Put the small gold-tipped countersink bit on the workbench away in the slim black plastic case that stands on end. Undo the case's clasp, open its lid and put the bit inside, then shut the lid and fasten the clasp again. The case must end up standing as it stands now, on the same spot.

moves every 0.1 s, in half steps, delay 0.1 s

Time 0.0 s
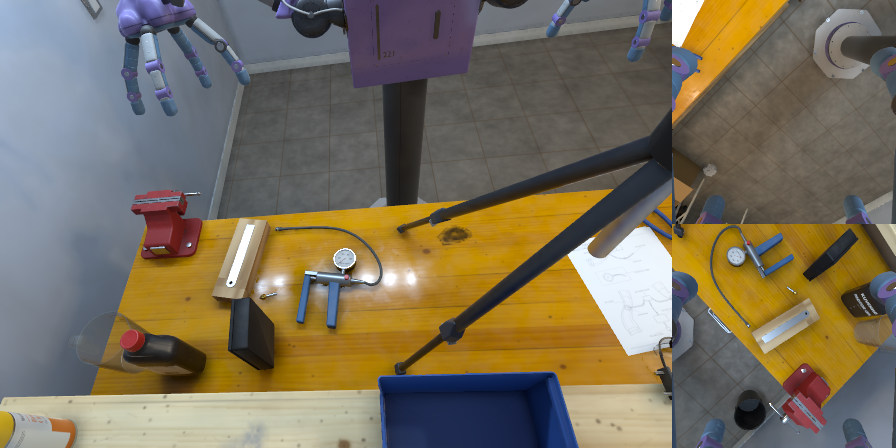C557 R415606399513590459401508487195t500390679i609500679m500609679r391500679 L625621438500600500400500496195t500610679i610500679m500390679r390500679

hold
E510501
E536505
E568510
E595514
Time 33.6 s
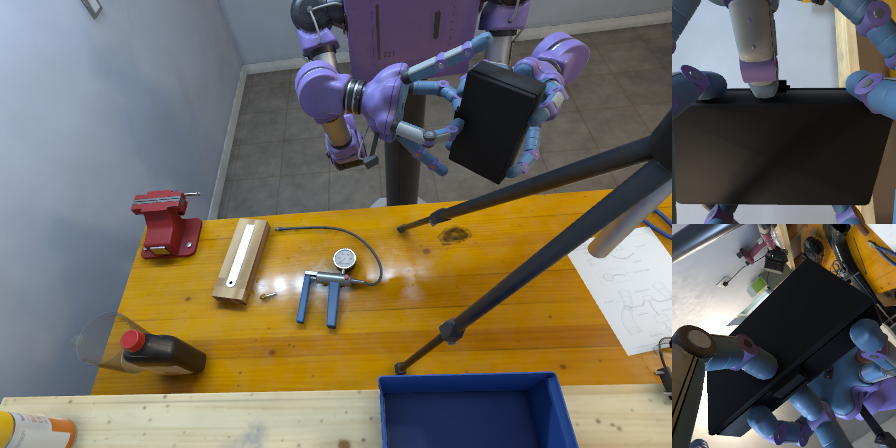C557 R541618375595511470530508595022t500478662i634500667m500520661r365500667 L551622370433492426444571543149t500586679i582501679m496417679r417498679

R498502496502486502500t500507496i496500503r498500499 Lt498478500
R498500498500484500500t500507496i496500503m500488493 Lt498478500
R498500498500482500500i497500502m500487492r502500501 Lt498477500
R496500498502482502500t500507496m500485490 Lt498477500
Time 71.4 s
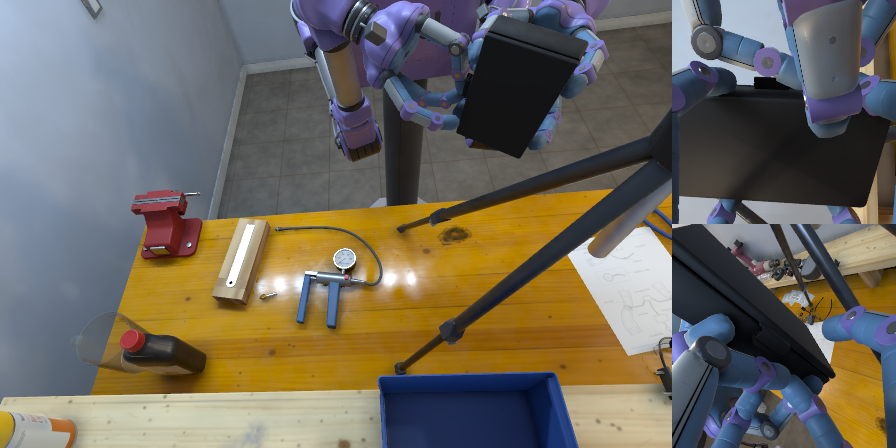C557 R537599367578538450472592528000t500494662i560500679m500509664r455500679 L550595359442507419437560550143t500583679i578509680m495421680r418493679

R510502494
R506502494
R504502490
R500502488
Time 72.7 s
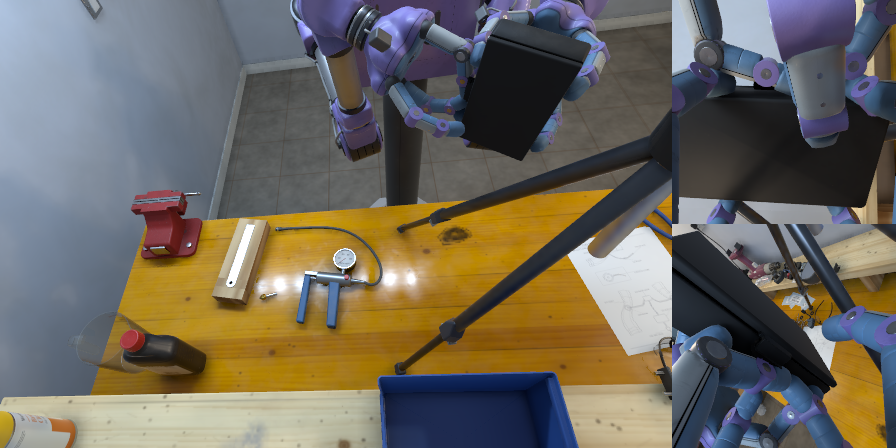C557 R538599364578538450473592527000t500495661i559500679m500510664r455500679 L551596358444507418436560549143t500582679i578508680m495420680r418492679

Ri495500502
Ri495500502
Ri495500502
Ri495500501
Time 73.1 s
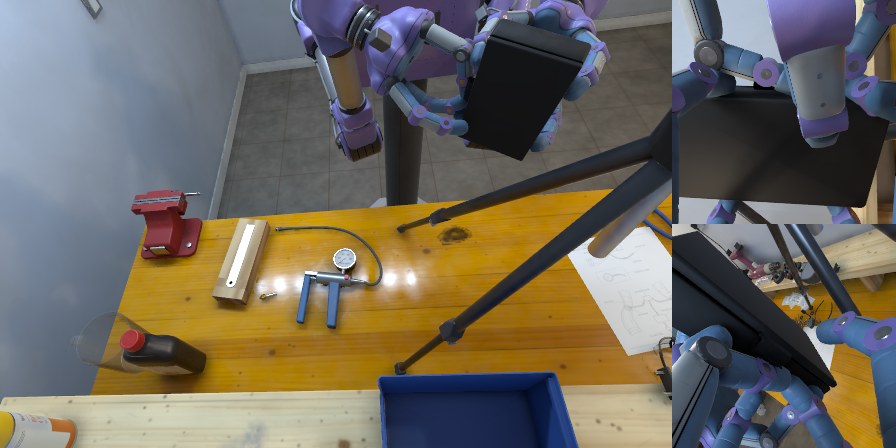C557 R538599364578538450473592527000t500495661i553500682m500510664r455500679 L551596358444507418436560549143t500582679i578508680m495420680r418492679

Ri494500501
Ri494500501
Ri494500501
Ri494500501
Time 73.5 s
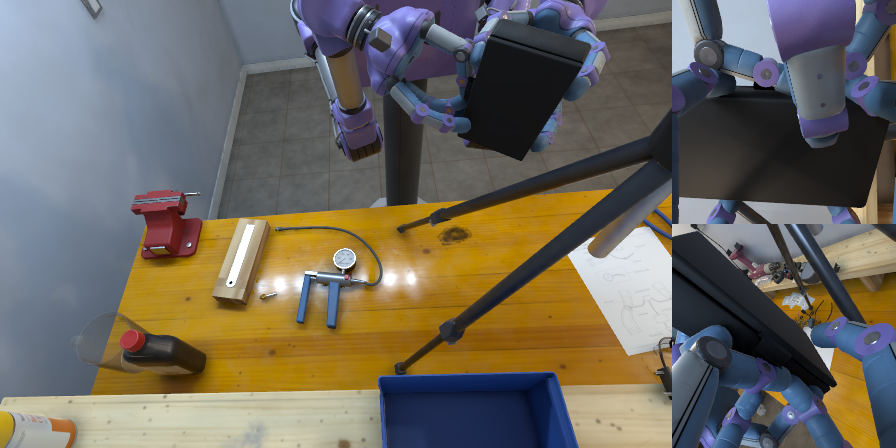C557 R538599364578538450473592527000t500495661i547500684m500510664r455500679 L551596358444507418436560549143t500582679i578508680m495420680r418492679

Ri494500501
R498502494i494500501
R498502492i494500501
R496504490i493500500
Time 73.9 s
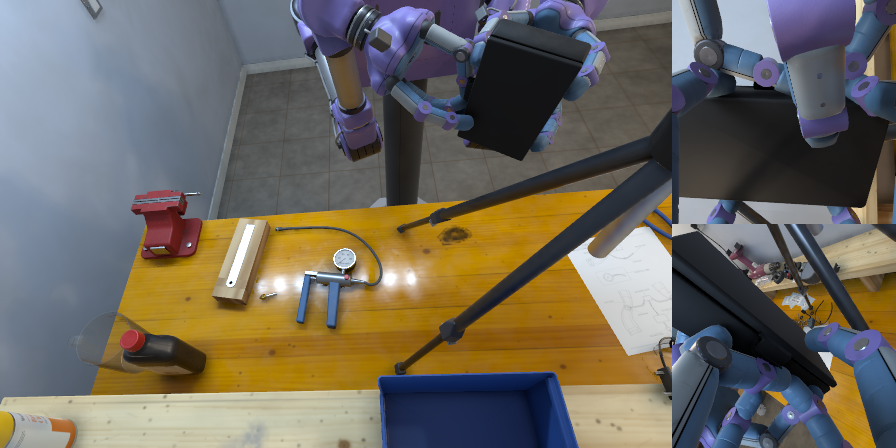C557 R538599364578538450473592527000t500495661i540500685m500510664r455500679 L551596358444507418436560549143t500582679i578508680m495420680r418492679

R494504490i492500499 Li471492497m509532497r534507497
R490502490i490500498
R488502490i490500498
R486502493i490500497
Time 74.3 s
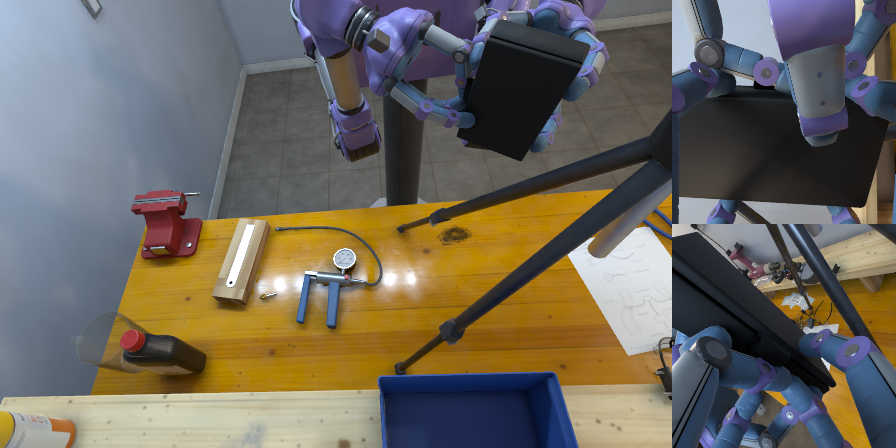C557 R538599364578538450473592527000t500495661i533500685m500510664r455500679 L550596358444507417436560549143t500582680i578509680m495420680r418492679

R486502495
R486502497 Lm505531497r534508497
R490500498i494500498
R492500500
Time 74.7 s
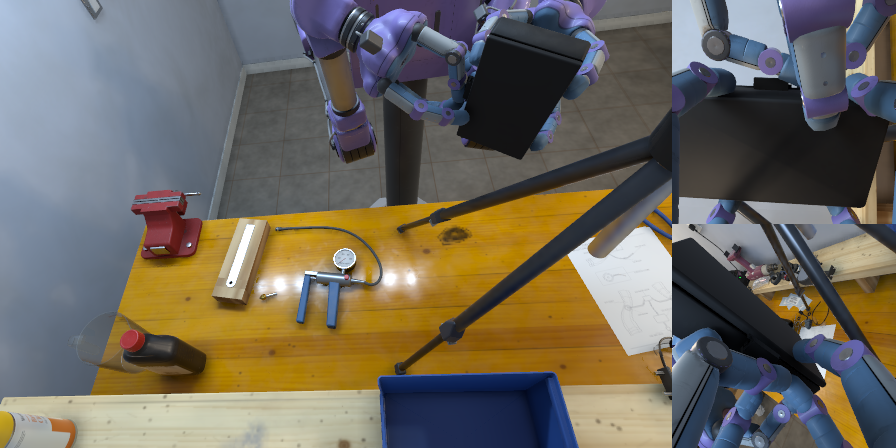C557 R535599363578538449473592527000t500495661i524500683m500510664r455500679 L551596358444507418436559549143t500582680i578509680m495420680r418492679

R492500504
R492498504
R494498502 L500498500500502500500
hold
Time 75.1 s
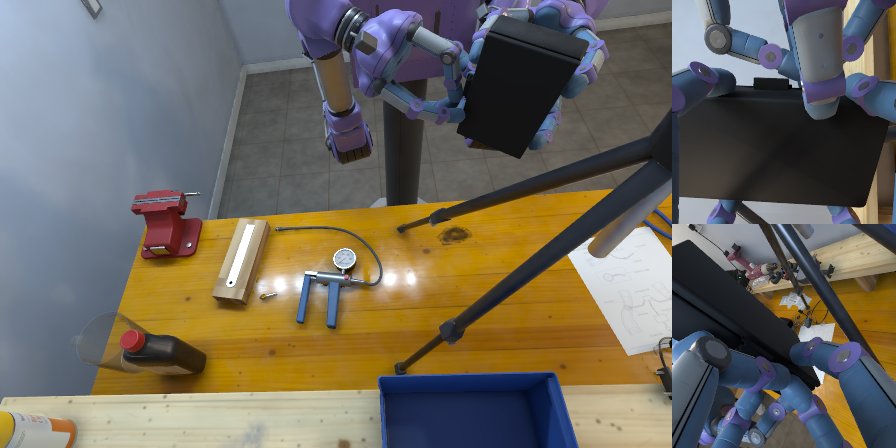C557 R534599364578538450473592528000t500494662i522500682m500510664r455500679 L550596359442507419437560550142t500582680i578509680m495420680r418492679

hold
R500500502
Ri506500500
hold
hold
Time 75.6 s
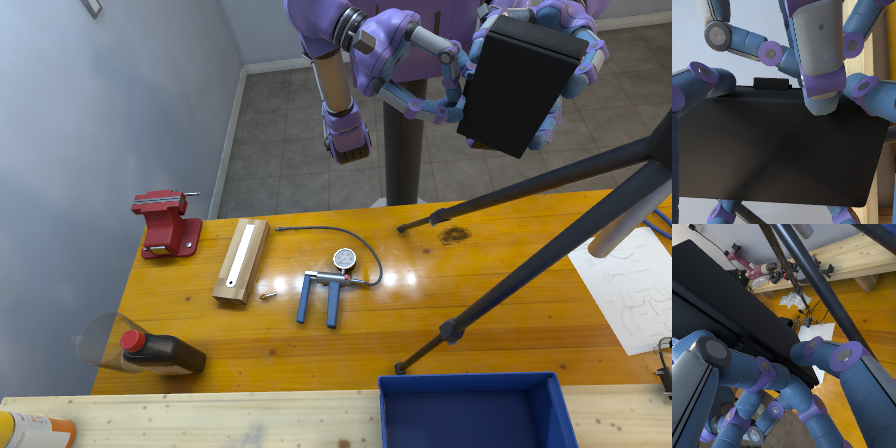C557 R533599364578538450473592528000t500494662i524500682m500510664r455500679 L550595359442507419437560550142t500582680i578509680m495420680r418492679

Ri506500500
Ri506500500
Ri506500500
Ri506500500
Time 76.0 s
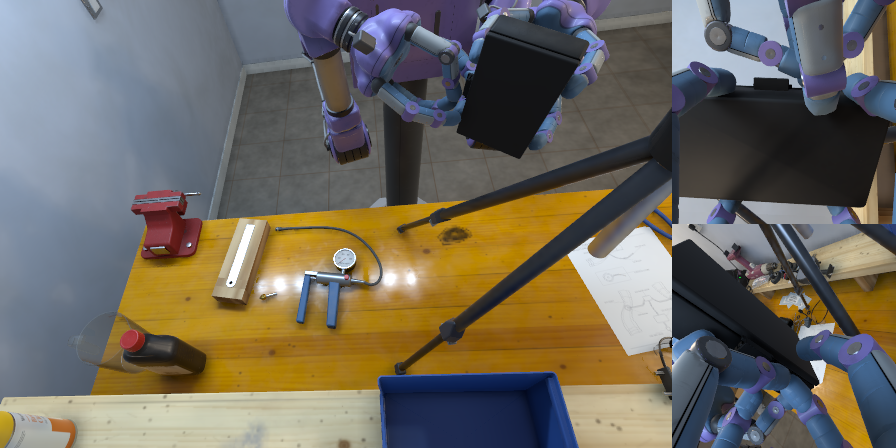C557 R533599364578538450473592528000t500494662i531500682m500510664r455500679 L550595359442507419437560550142t500582680i578509680m495420680r418492679

Ri506500499
Ri506500499
Ri506500499
Ri506500499
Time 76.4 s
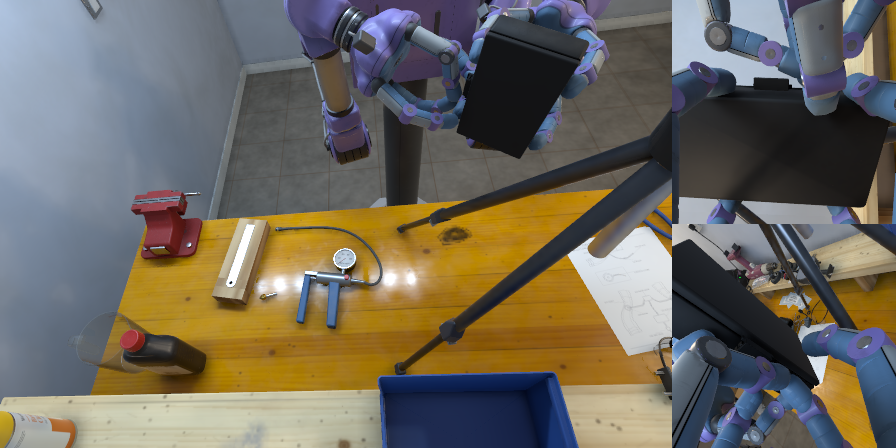C557 R533599364578538450473592528000t500494662i538500681m500510664r455500679 L550595359442507419437560550142t500582680i578509680m495420680r418492679

Ri506500499
Ri506500499
R500500500500498498500i505500499
R498496502500494494500i506500499
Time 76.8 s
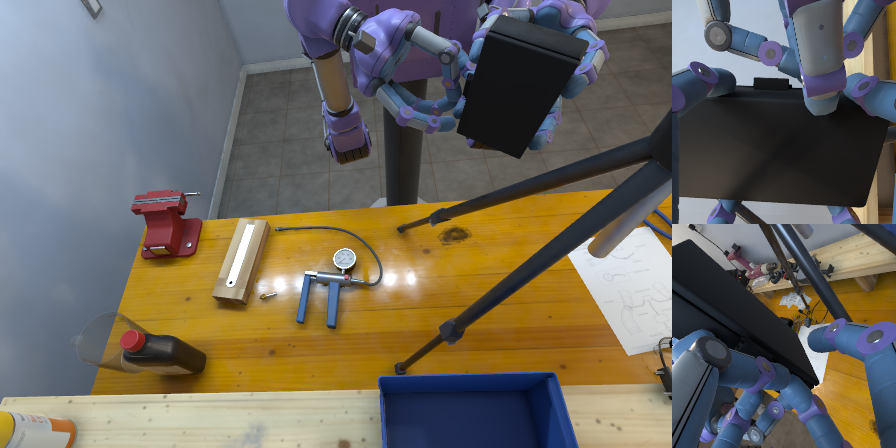C557 R533599364578538450473592528000t500494662i544500679m500510664r455500679 L550595359442507419437560550142t500582680i578509680m495420680r418492679

R496492506498488492500i507500500
R500488512496484490500i508500500
R505486514496484488500i509500500 Lm507531497r534507497
R511486514498482488500
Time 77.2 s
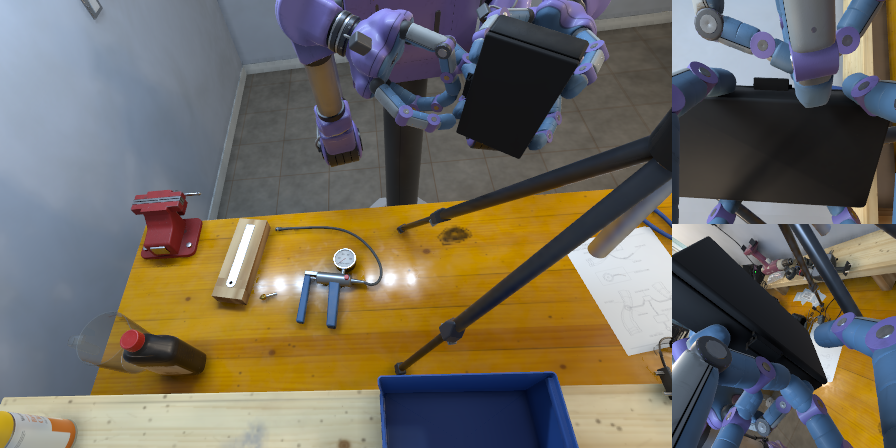C557 R533597366584532456476594523000t500494662i552500679m500510664r455500679 L550595359442507419437560550142t500582680i578509680m495420680r418492679

R512488510498482488500
R516492501498484490500
R518496495498486492500
R518500491
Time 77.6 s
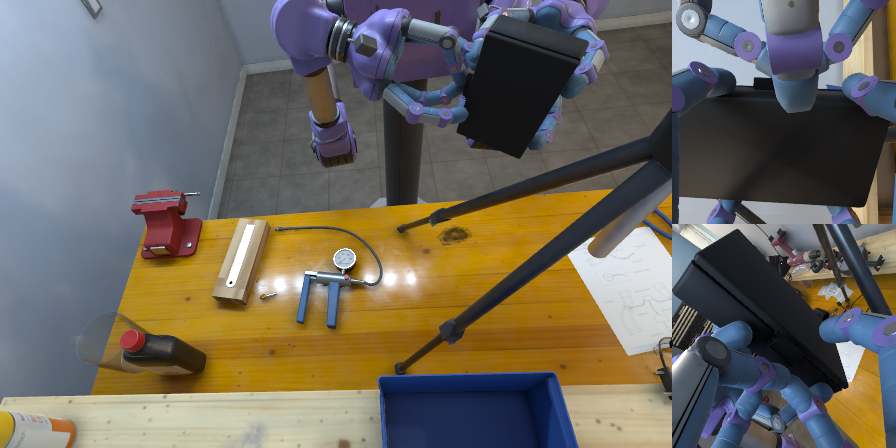C557 R537595368591525466481596519000t500494662i557500679m500510664r455500679 L550595359442507419437560550142t500582680i578509680m495420680r418492679

R516502491
R512502492
R508502492
R504502490 L498498502500500500500
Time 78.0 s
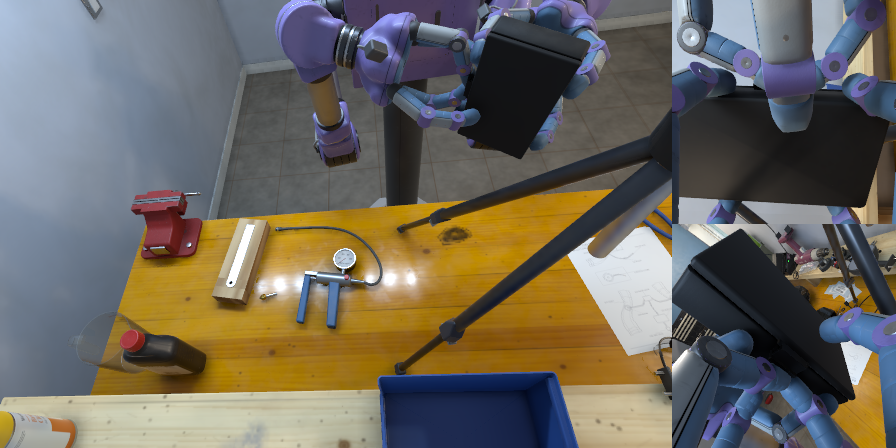C557 R539595366592524469481597518000t500494661i557500679m499510663r455500679 L551596358442507419437560550142t500582680i578509680m495420680r418492679

R500502488
R498502488
R498502488
hold
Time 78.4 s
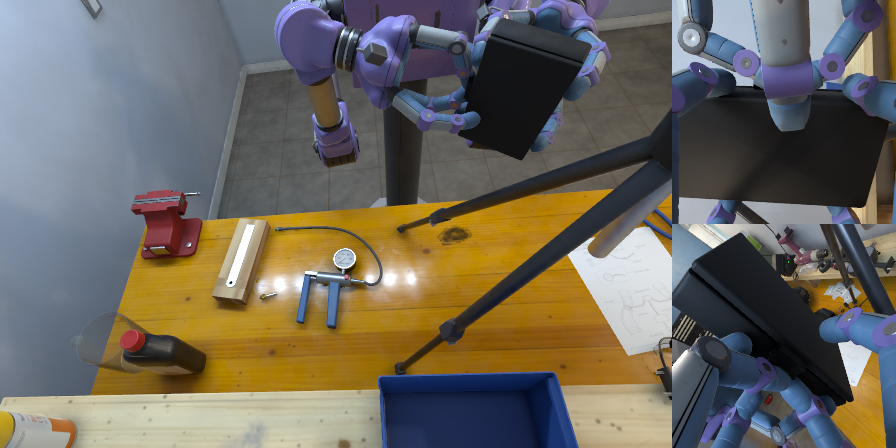C557 R539595365592524469481597518000t500495661i557500679m499510663r455500679 L551596358443507418437560550142t500582680i578508680m495420680r418492679

hold
hold
Ri495500502
hold
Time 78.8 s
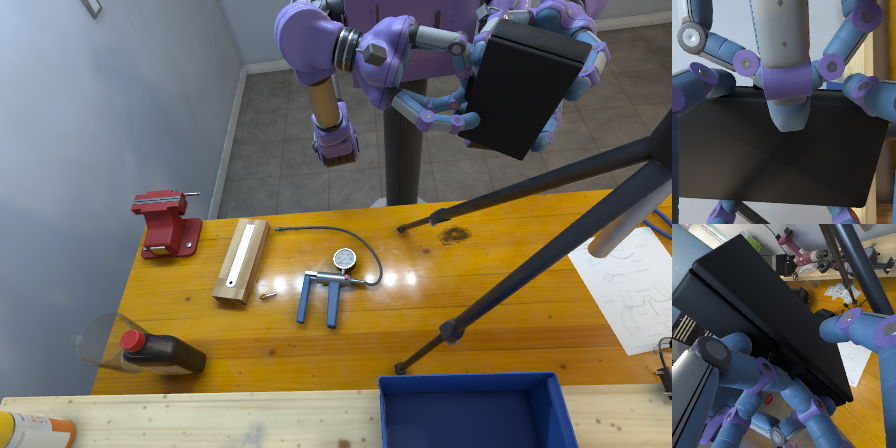C557 R539595364592524469481597518000t500495661i557500679m499510663r455500679 L551596358443507418436559549143t500582680i578508680m495420680r418492679

Ri495500502
Ri495500502
Ri495500501
Ri494500501
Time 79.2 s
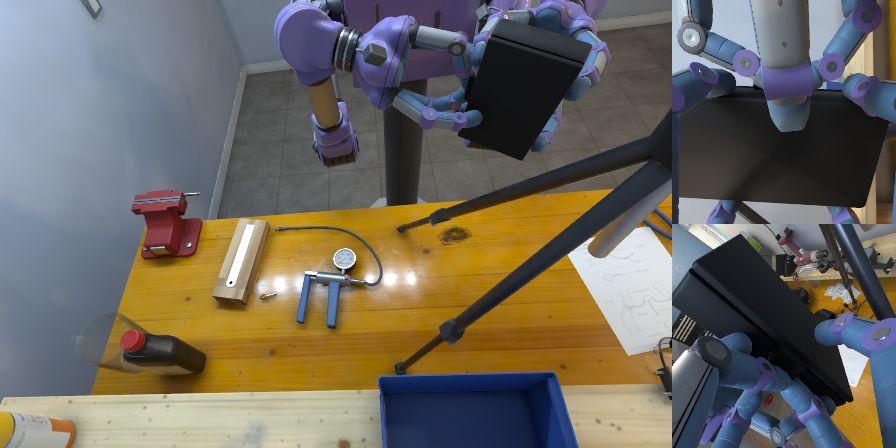C557 R539595364592524469481597518000t500495661i552500682m499510663r455500679 L551596358443507418436559549143t500582680i578508680m495420680r418492679

Ri493500500
Ri493500500
Ri492500500
Ri492500499
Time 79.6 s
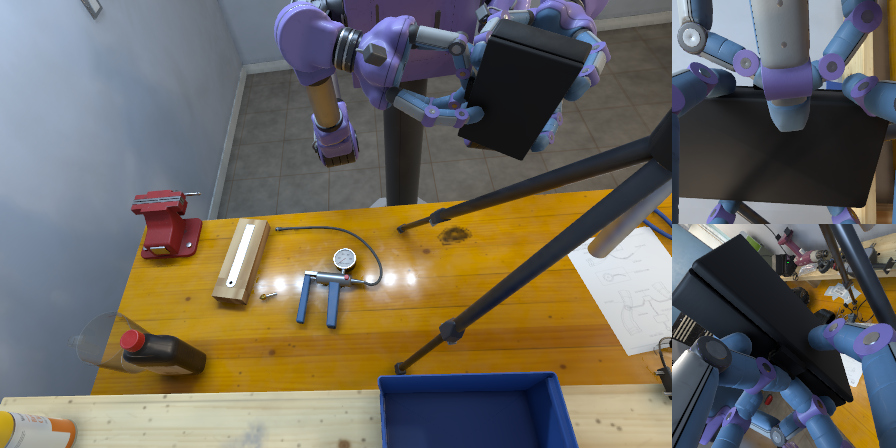C557 R539595364592524469481597518000t500495661i544500682m499510663r455500679 L551596358443507418436559549143t500582680i578508680m495420680r418492679

Ri491500499
Ri490500498
Lm509532497r534507497
R500502494
R500502492
hold
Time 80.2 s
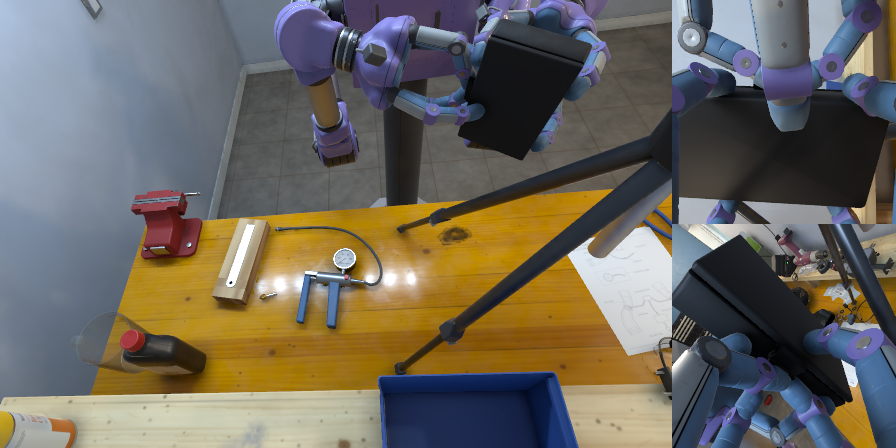C557 R539595364592524468481597518000t500495661i539500682m499510663r455500679 L551596358444508418436559549143t500582680i578508680m495420680r418492679

R498504492
R498504492
hold
R498502492
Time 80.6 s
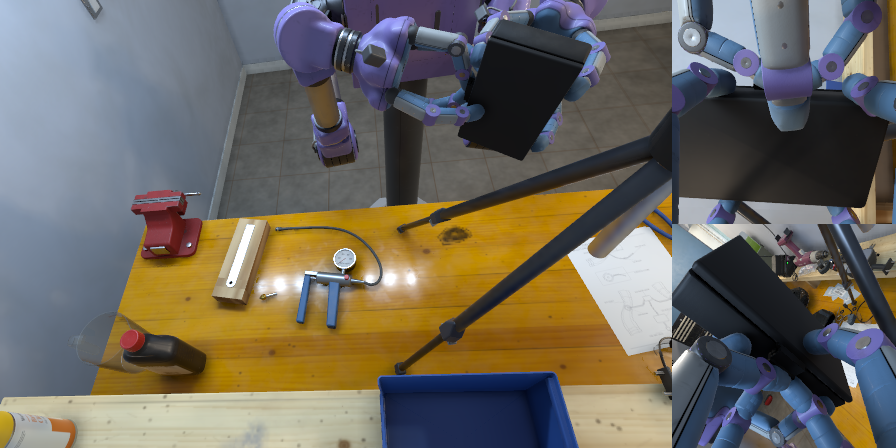C557 R539595364592523468482597518000t500495661i539500682m499510663r455500679 L551596358444508418436559549142t500582680i578508680m495420680r418492679

hold
R496504490
R496504490
hold
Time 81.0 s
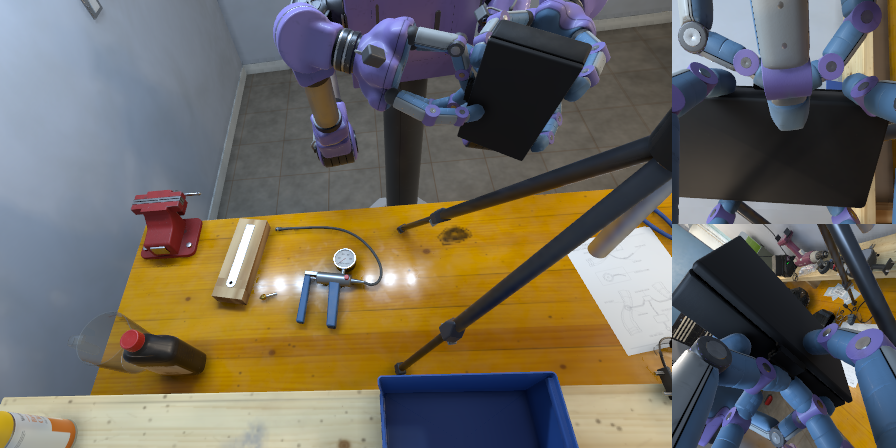C557 R538595364592523468482597518000t500495661i538500682m499510663r455500679 L551596358444508417436559549142t500582680i578508680m495420680r418492679

R496502492
L500496510
R496504492
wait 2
R496502492502504502500
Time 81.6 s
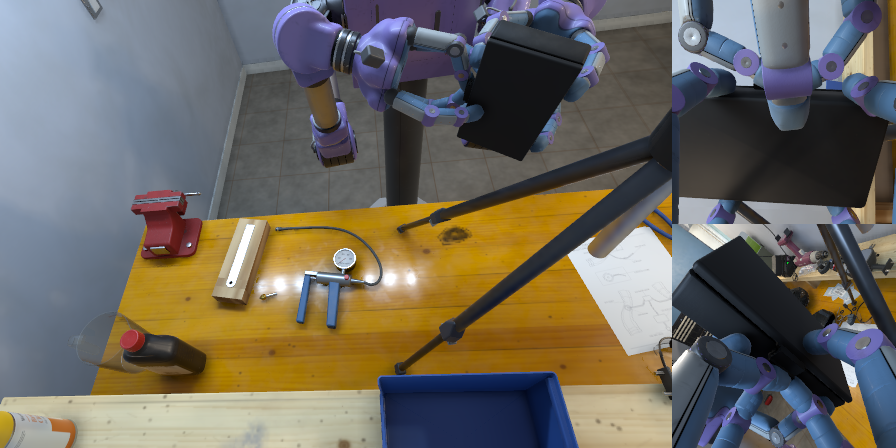C557 R538595364592523468482597518000t500494661i538500683m499510663r455500679 L550596358444508417436559549142t500582680i578508680m495420680r418492679

R494502492502510502500
R494502492500512502500
R492504492500512502500
R490504492500512502500
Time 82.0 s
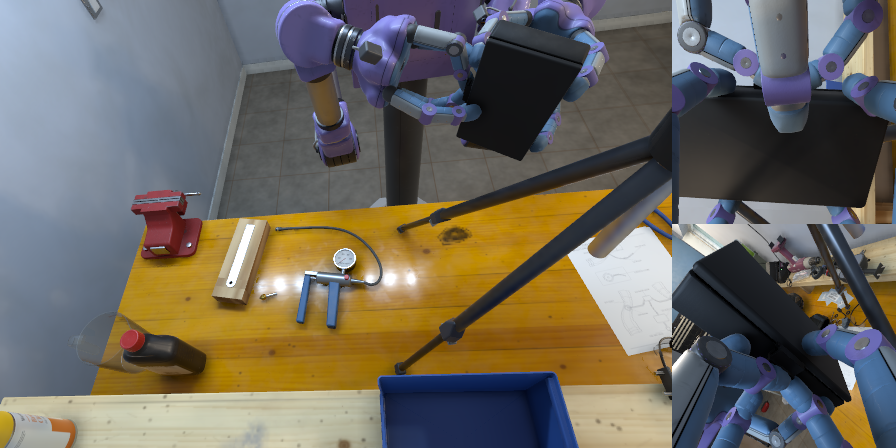C557 R538595363590524463482597519000t500494661i537500682m499510664r455500679 L550596357444508417436559549142t500582680i578509680m495420680r418492679

R488502494500512502500
R486502495500510502500i495500498
R484502495502508502500i496500499
R484502495502508502500i495500498 Lm504531497r533508497
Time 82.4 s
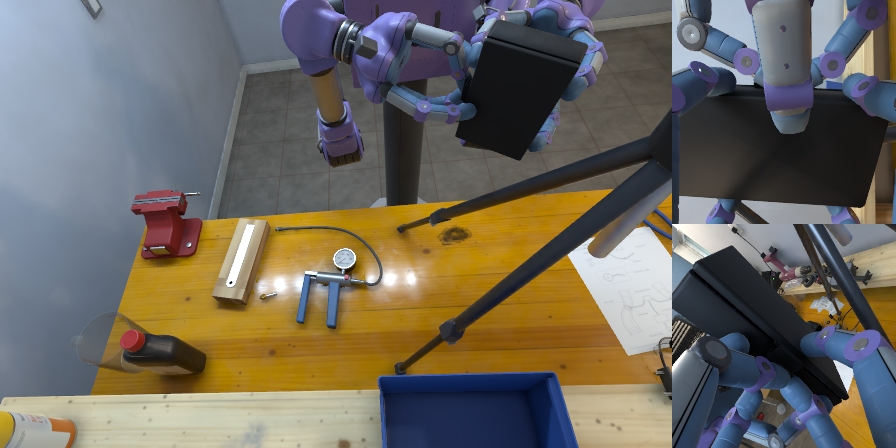C557 R537595364587524457483597520000t500493663i535500682m500509664r455500679 L550596358444508417436559549143t500582680i578509680m496420680r419492679

R482500497500510502500
R482500497500508502500
R482500497502508502500
R482500495
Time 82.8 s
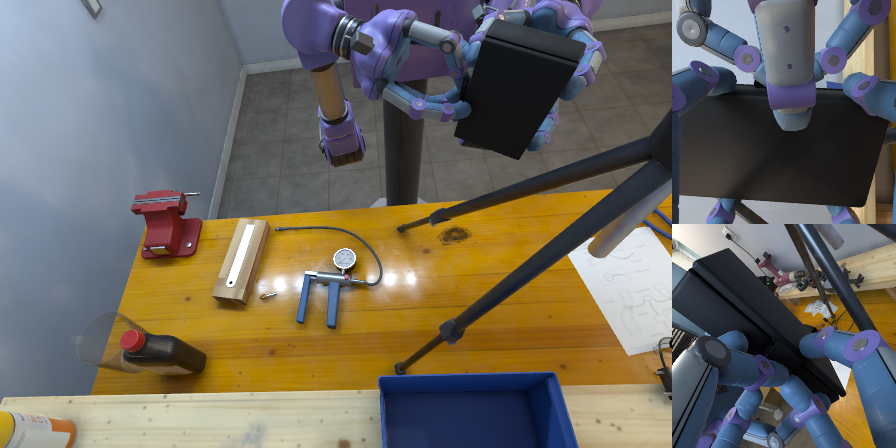C557 R536595364585525453483596520000t500492664i534499681m500508663r455500679 L549596358444508417436559549142t500583680i578510680m496421680r419492679

R490500498500502500500i496500499
Ri497500499
R500500500
Ri506500499
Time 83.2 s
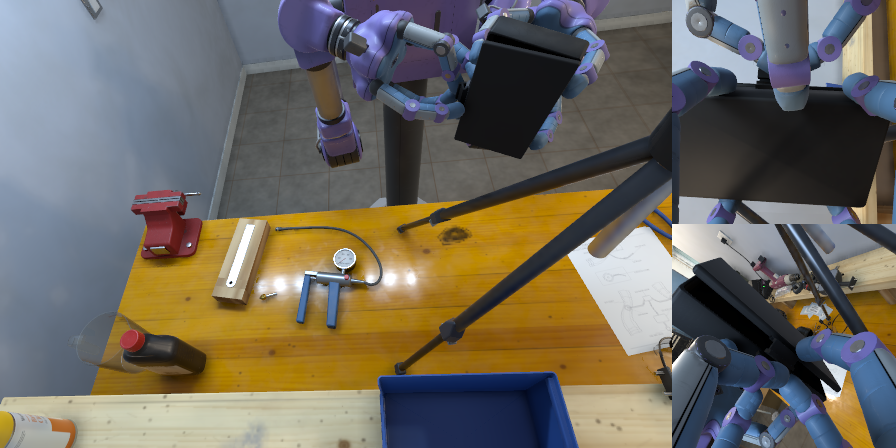C557 R533595363584526452483596521000t500492663i530500680m500508663r455500679 L551596359442507419437560550142t500583680i578510680m495421680r419492679

hold
hold
Ri506500499
Ri506500499
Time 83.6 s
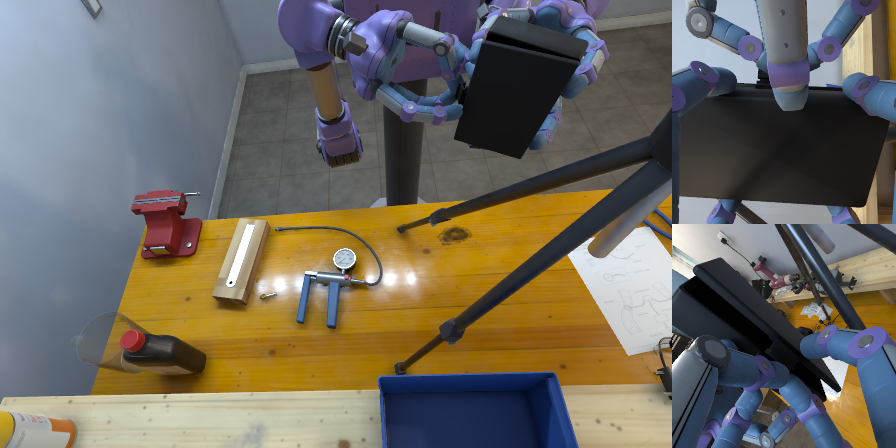C557 R533595363584526452483596521000t500492663i535500679m500508663r455500679 L550596359442507419437560550142t500583680i578510680m495421680r419492679

Ri507500500
Ri508500501
Ri507500501
hold
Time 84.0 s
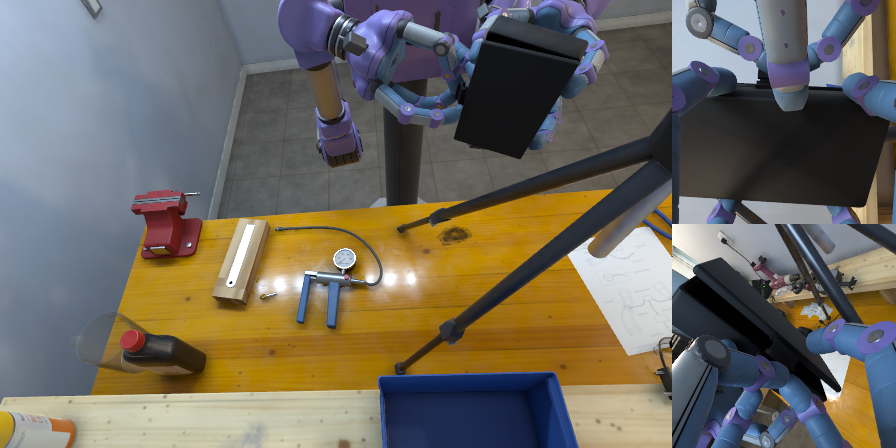C557 R533595363584526452483596521000t500492663i543500679m500508663r455500679 L550596359442507419437560550142t500583680i578510680m495421680r419492679

hold
R496508506500490498500 L498508508498504502500
R494516512500480498500 L497520516494510504500
R491522516500476498500 L495528520492512504500m506531497
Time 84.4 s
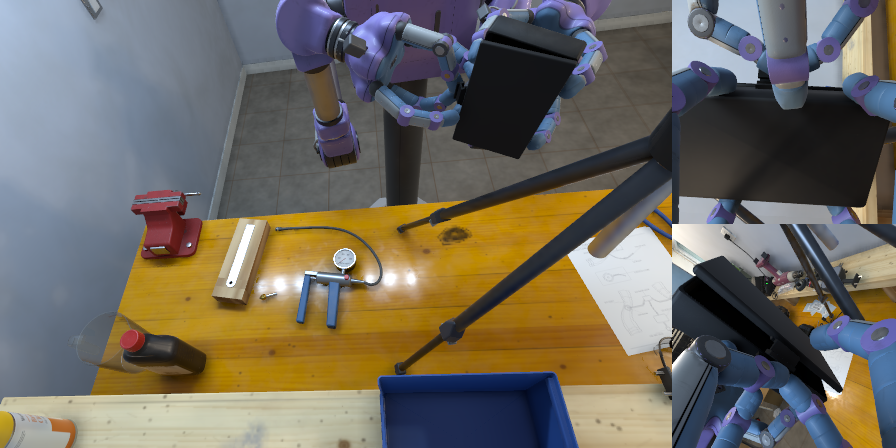C557 R533596364586525455482596520000t500492663i547500679m500508663r455500679 L550597360440505420438559551142t500583680i578510680m495421680r419492679

R493524520498478500500 L495530522492514506500
R489530520498478500500 L493534526492516506500
R485532521498476500500 L495538528490518508500
R481536519500476502500 L493542528488520508500
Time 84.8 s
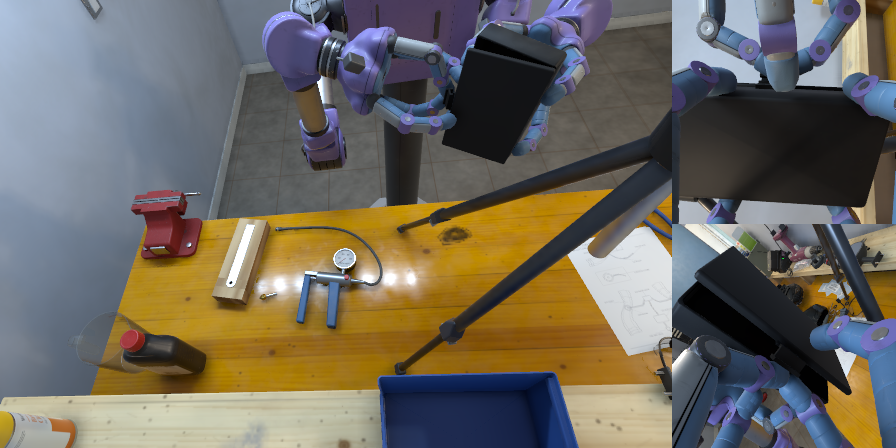C557 R531602369592524470480597516000t500492663i547500679m500508663r455500679 L549604365432498427441560554142t500583680i578510680m495421680r419492679

R479536517500476504500 L491544530488520508500
R474536509504476504500 L491544532490520508500
R468534497506478504500 L491544532490520508500
R465532485510480504500 L491544532488522508500
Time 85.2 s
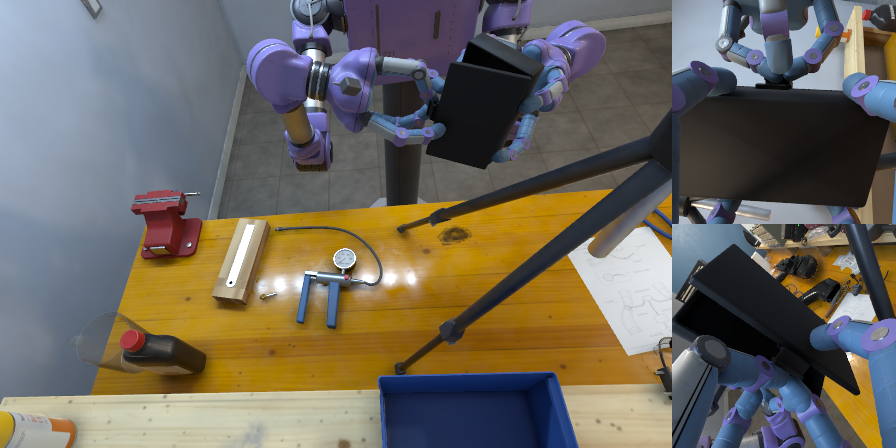C557 R526609372595527486475596513000t500492663i547500679m500508663r455500679 L547613372423488438444560557142t500583680i578510680m495421680r419492679

R465528477512484504500 L491542530488520508500
R469524471514486505500 L491540528490520506500
R475522467514486505500 L491538528490520506500
R485520467514488505500 L495536526490518508500
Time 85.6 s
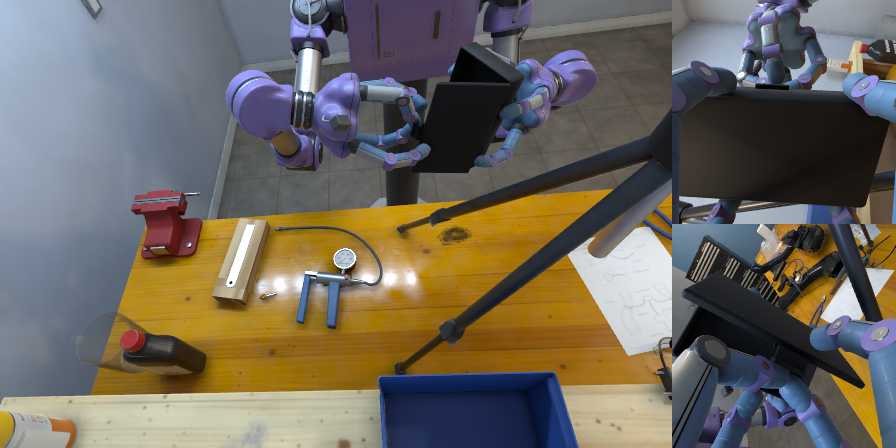C557 R519615368595530500471594519000t500492663i547500679m500508663r455500679 L544621379416479451450562560142t500583680i578510680m495421680r419492679

R491518470514490505500 L493534522492516506500
R489514478512492506500 L493528520494514504500
R481508485508494506500 L495522516494510504500
R464498489510500506500 L496512510496506502500
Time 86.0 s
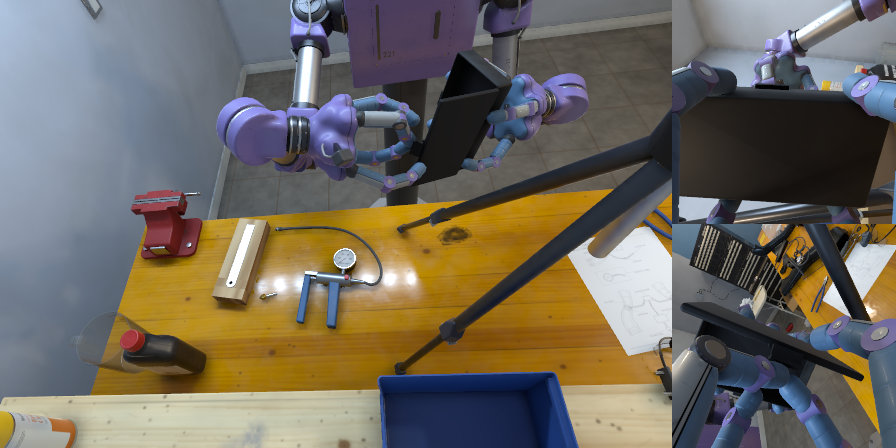C557 R516619362594532511466591525000t500492663i547500679m500508663r455500679 L543628384412472461453563562142t500583680i578510680m495421680r419492679

R450488490514504503500
R435482489524508503500 Lm507531497r534506497
R431478489530512505500
R454486494522508503500
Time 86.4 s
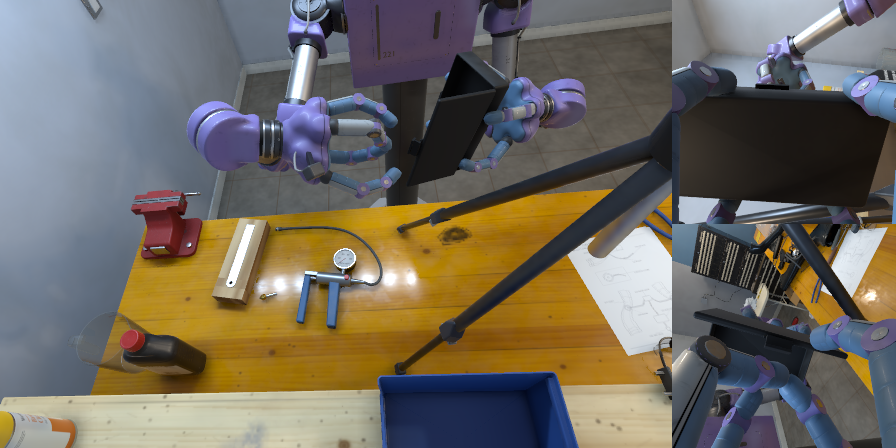C557 R505616360593533512465585539000t500492663i547500679m500508663r455500679 L543629385412471463454563562142t500583680i578510680m495421680r419492679

R484494499
hold
hold
Rt500502499i501500500m500497498
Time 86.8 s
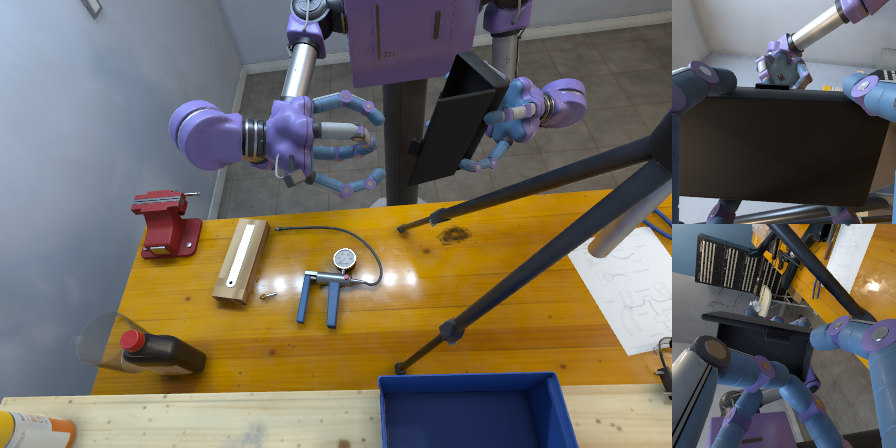C557 R501615360593533512465582545000t500492663i547500679m500508663r455500679 L543629385412471463454563562142t500583680i578510680m496421680r419492679

Rt500489507i510500502m500509507r491500502
Rt500462520i526500504m500535519r470500505
Rt500423521i549500503m500568522r454500504
Rt500420510i551500498m500578512r453500499
Rt500443498i537500496m501567499r466500496
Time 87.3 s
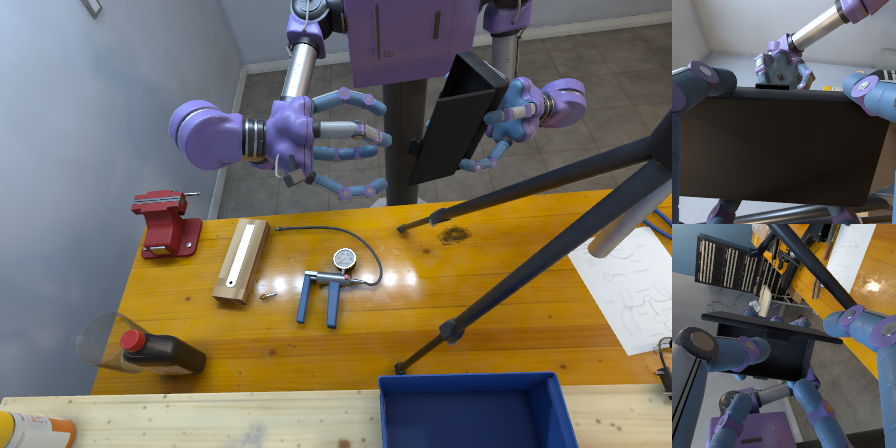C557 R501615360593533512465582545066t500454683i572500684m499540681r429500685 L543629385412471463454563562142t500583680i578510680m496421680r419492679

Rt500471494i519500496m501542493r477500495
Rt500485495
Rt500492497
Rt500495498r498500499
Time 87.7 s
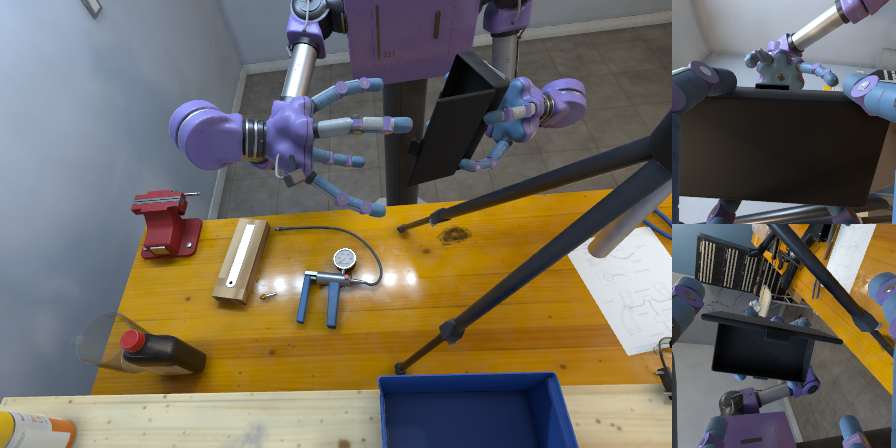C557 R501615360593533512465582545193t500394681i609500680m500607680r392500680 L543629385412471463454563562142t500583680i578510680m496421680r419492679

Rt500497499
R498500500t500504500i497500499m500497499r503500499
R486508493508506504500t500514500i488500499m500489499r512500499
R469520483520514507500
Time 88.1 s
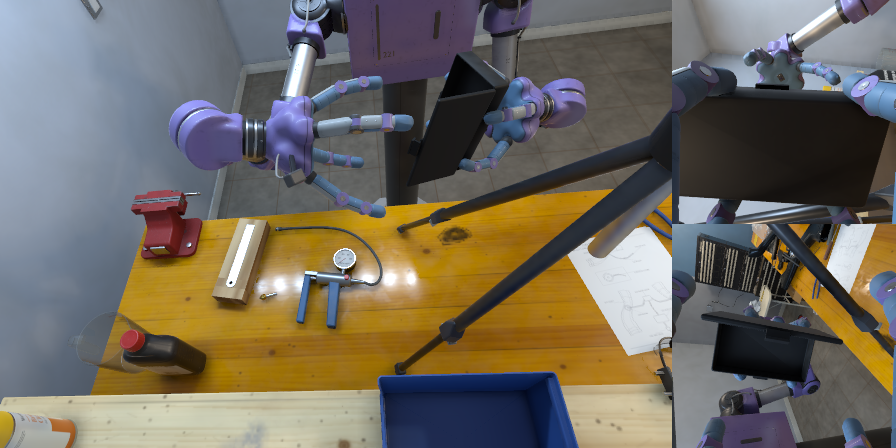C557 R501615360593533512465582545195t500390679i609500679m500608679r392500679 L543629385412471463454563562142t500583680i578510680m496421680r419492679

R463532475535522513500t500510500i489500500m500489500r511500500
R465544471545530516500t500506500i488500500m500488500r512500500
R469550471549536516500t500505500i488500500m500488500r513500500
R467550471549538516500t500505500i489500500m500489500r512500500
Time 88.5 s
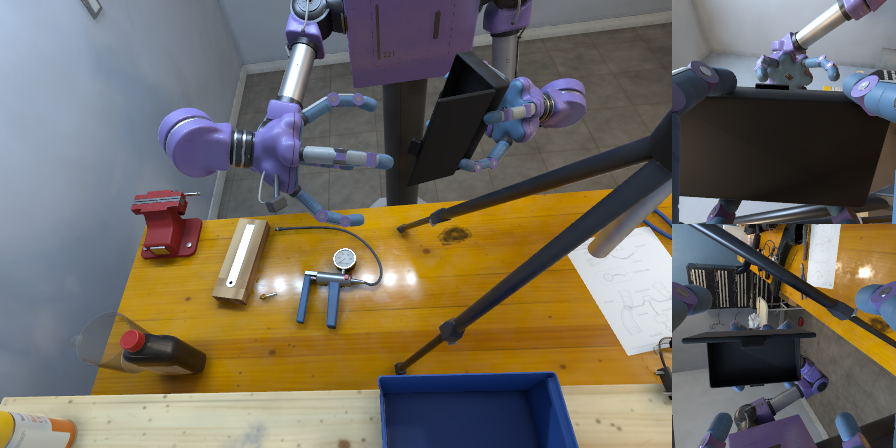C557 R494621355592539506467566568169t500405679i594500679m500594679r406500679 L543629385412471463454563562142t500583680i578510680m496421680r419492679

R467550473549538516500t500507500i488500500m500488500r512500500
R471550475549540514500t500508500i488500500m500488500r513500500
R469550477549542512500t500508500i488500500m500488500r512500500
R467548479547542512500t500509500i488500500m500488500r512500500
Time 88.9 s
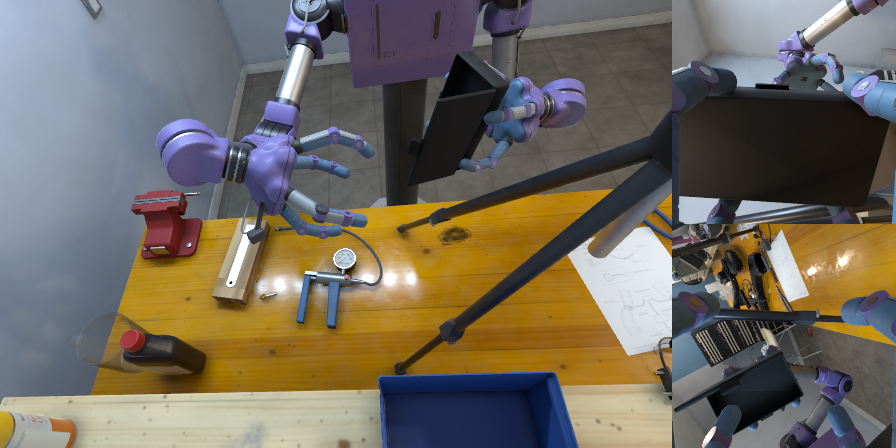C557 R487633349587548497485533593146t500413679i579500679m500579679r422500679 L543629385412471463454563562142t500583680i578510680m496421680r419492679

R469550481547542512500t500509500i488500500m500488500r512500500
R469548481544544510500t500510500i488500500m500488500r512500500
R467548483544546508500t500509500i488500500m500488500r512500500
R467548485542546508500t500512500i488500500m500488500r512500500
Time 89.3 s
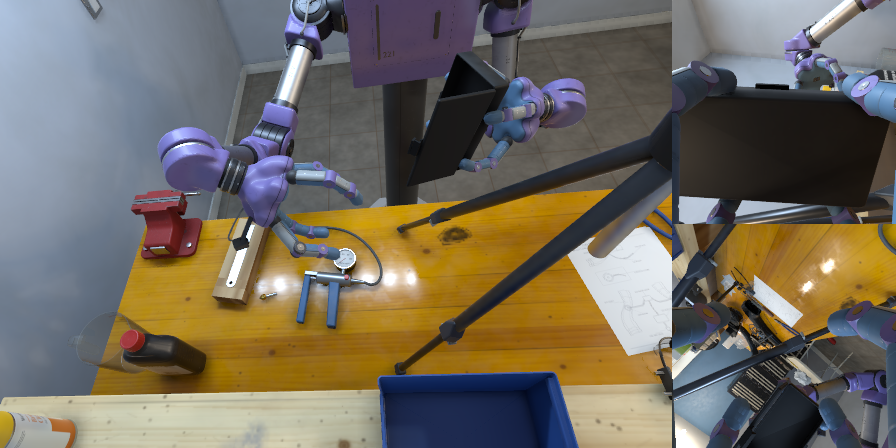C557 R480643344581558488515498599120t500425679i565500679m500565679r436500679 L543629385412471463454563562142t500583680i578510680m496421680r419492679

R469546485542548508500t500512500i488500500m500488500r512500500 L498500502498502502500
R469546487542550506500t500512500i488500500m500488500r512500500 L498502502498504504500
R468546489540550504500t500512500i488500500m500488500r512500500 L498506502498506506500
R466546489538550504500t500512500i488500500m500488500r512500500 L498506502496506506500
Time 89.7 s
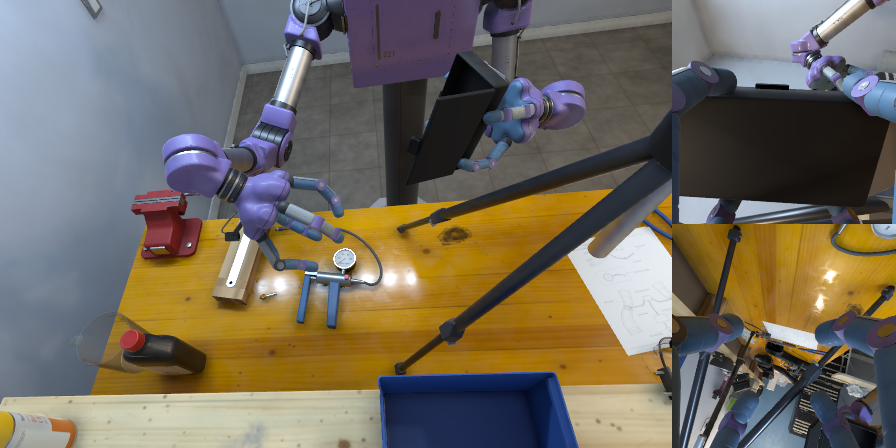C557 R473654341572567481549470582092t500439679i551500679m500551679r450500679 L543629386411470464454563562142t500583680i578510680m496421680r419492679

R466544491536552505500t500513500i487500500m500488500r512500500 L498506502496506506500
R466542493536552505500t500513500i487500500m500487500r512500500 L498508502496506506500
R466542495534554503500t500513500i487500500m500487500r512500500 L498510504496508508500
R466542495532556503500t500513500i494500500m500494500r506500500 L496510504496508508500
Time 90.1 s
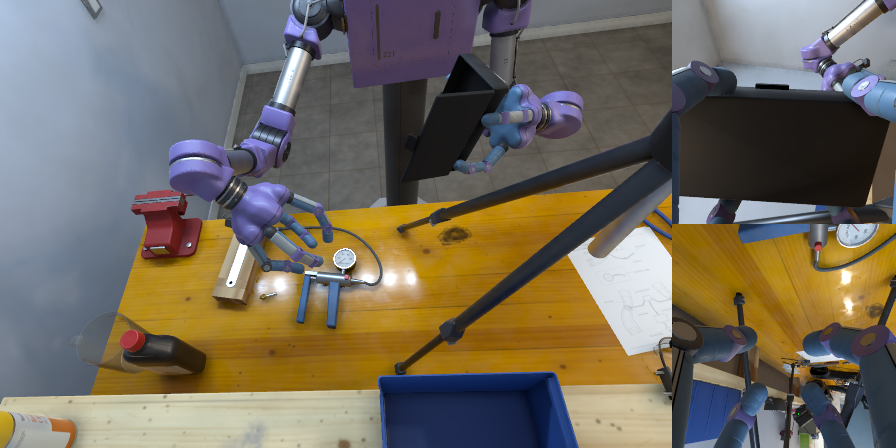C557 R465664339561575475575454546062t500455679i536500679m500536679r464500679 L542631386411465469454563563142t500583680i578510680m496421680r419492679

R466540497532556503500t500513500i494500500m500494500r506500500 L496508502496508508500
R466540499530556501500t500502499i496500499m500496499r504500499 L496506502496508508500
R464538501528558501500t500507496i486500494m500485494r514500494 L496508502496508508500
R462538502526558499500t500502499i497500499m500497499r502500499 L496510504496508508500
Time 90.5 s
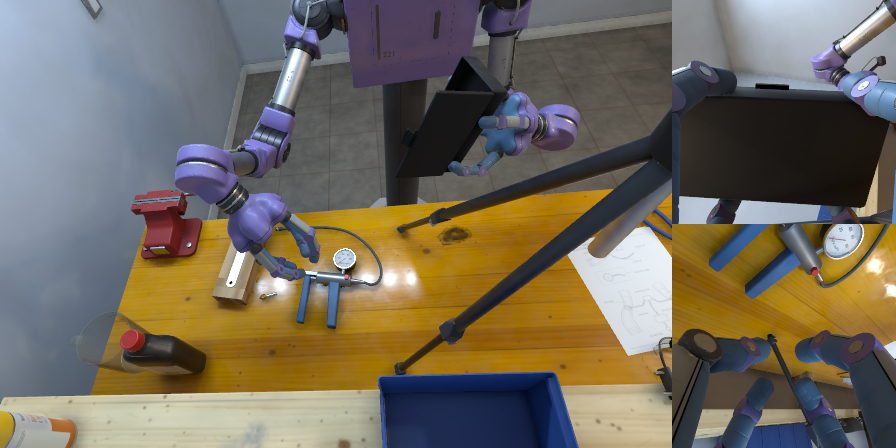C557 R457673338549582470586449500039t500469679i528500679m500528679r473500679 L542633387412459476453561564142t500583680i578510680m496421680r419492679

R464534501524560499500t500509498i491500496m500491496r508500496 L498510504496508508500
R464534505524560499500t500512496i486500493m500487493r513500493 L496508504496508508500
R462532508522560499500t500514494i482500490m500482490r518500490 L496506502496508506500
R462534508518562499500t500495503i508500504m500507504r493500504 L496506502496506506500
